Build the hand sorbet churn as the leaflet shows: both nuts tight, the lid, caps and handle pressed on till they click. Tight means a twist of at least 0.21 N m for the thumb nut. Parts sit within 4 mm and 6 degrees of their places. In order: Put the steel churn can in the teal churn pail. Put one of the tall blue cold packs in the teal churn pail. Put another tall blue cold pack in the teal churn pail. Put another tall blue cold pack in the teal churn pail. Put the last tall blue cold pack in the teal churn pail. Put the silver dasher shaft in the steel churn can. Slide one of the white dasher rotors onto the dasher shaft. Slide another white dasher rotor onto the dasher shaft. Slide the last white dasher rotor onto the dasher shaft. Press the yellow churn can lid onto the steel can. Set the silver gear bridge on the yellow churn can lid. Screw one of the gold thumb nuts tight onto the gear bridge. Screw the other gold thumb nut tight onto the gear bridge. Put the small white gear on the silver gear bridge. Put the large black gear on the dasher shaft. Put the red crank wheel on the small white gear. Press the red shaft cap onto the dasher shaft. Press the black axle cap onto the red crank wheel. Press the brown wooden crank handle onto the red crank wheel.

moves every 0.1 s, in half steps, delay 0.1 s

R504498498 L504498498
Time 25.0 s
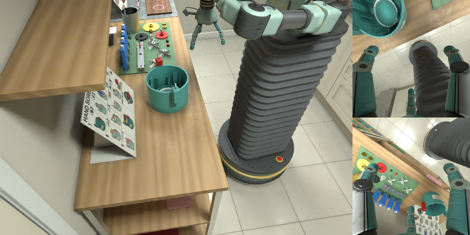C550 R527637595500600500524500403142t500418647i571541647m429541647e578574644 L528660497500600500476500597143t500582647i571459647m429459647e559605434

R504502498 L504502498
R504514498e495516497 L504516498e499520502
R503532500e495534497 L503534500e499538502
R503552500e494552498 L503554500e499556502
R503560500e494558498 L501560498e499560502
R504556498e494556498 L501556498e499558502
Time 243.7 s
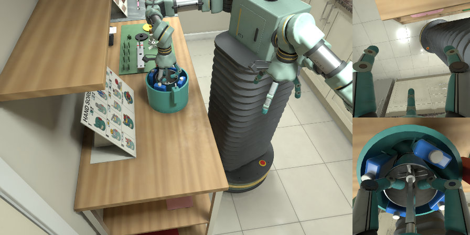C550 R484698477501600501546499589030t500477632i519512632m480512632e472645546 L578653399500600500452500588143t500582647i571459647m429459647e629629366

R502444504
R502426504499498502500i500499500
R503414502i500499500
R501412506499500502500t500498500i501500500m499501500
R497422515499504502500
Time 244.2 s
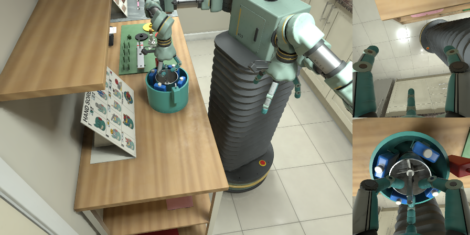C550 R484687478500600500545499589032t500476632i521512633m479512633e471637546 L578653399500600500452500588143t500582647i571459647m429459647e629629366

R491436530499508502500
R485456556499514502500i501501500m499500500
R481472579498518499500
R475488605498524499500
R473500623500528500500e513518617
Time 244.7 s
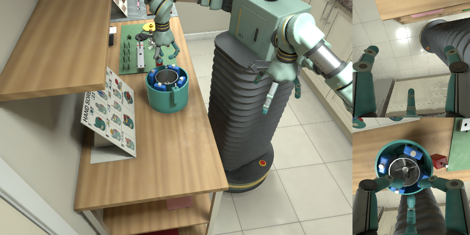C550 R481674487500600499553501585036t500474632i522513633m478513633e472629558 L578653399500600500452500588143t500582647i571459647m429459647e629629366

R471512631500532500500
R473520633500532500500
R473526633501532498500
R474530631501530498500
R474534631501530498500
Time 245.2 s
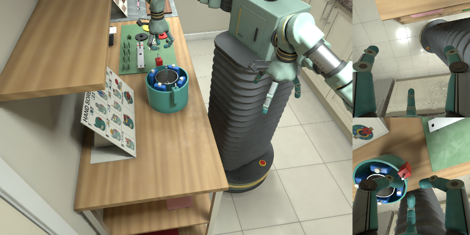C550 R475677512500600499569501572036t500474632i523513633m477513633e477634581 L578652399500600500452500588143t500582647i571459647m429459647e629629366

R477538630502530501500
R477540630502530501500
R478540629502530501500
R476542628500530500500
R478544626500530500500
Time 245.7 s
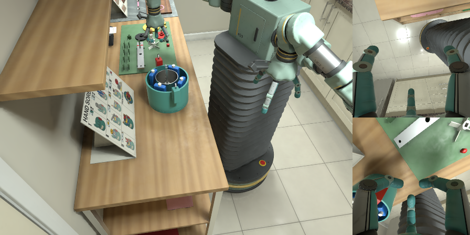C550 R468686543500600499585500553036t500474632i523513633m477513633e494638611 L578652399500600500452500588143t500582647i571459647m429459647e629629366

R478548626500530500500
R477548623502528501500
R477552623502528501500
R478554622502528501500
R481558618500528500500
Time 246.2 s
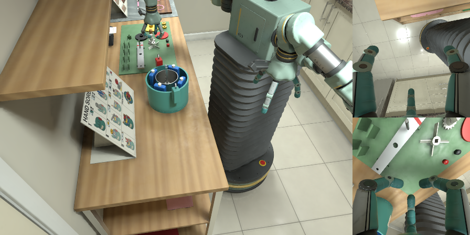C550 R463696567500600499594500535036t500474632i523513633m477513633e506639623 L578652399500600500452500588143t500582647i571459647m429459647e629629366

R482560609500526500500
R485560595502522501500
R488556577502518501500
R491546555502512501500
R494534537502508501500
